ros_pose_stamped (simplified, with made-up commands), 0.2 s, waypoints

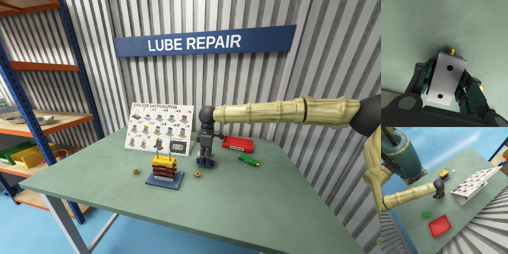R 689 -97 37, -1 0 -100, -96 26 1, 52. Base. Camera 144 -3 435, 93 -2 -38, -3 -100 0
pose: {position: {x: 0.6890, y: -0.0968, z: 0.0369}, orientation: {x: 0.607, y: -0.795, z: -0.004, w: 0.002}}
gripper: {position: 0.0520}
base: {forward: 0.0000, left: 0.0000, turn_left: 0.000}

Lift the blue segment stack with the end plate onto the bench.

pose: {position: {x: 0.6883, y: -0.0962, z: 0.0327}, orientation: {x: 0.607, y: -0.794, z: -0.003, w: 0.002}}
gripper: {position: 0.0419}
